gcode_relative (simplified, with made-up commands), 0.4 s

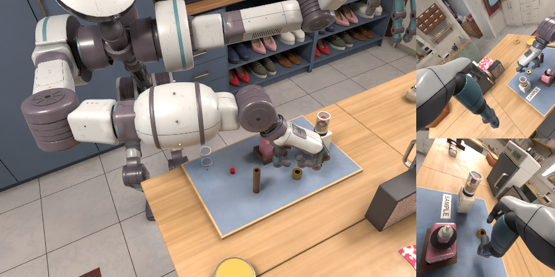R 619 467 935, 0 2 -100, 25 97 2, 23, tips 24 28 133, 25 89 135, 9 55 92. L 457 700 1233, 0 0 -100, -100 0 0, 119, tips 21 14 152, 30 -130 154, 6 -130 154. Camera 1145 214 1606, -71 3 -70, 13 99 -8

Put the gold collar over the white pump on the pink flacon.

T1 G91 G1 X2.2 Y0.7 Z-11.0 A0.0 B0.0 C-0.5 S23.8
T2 G91 G1 X-0.1 Y0.0 Z0.0
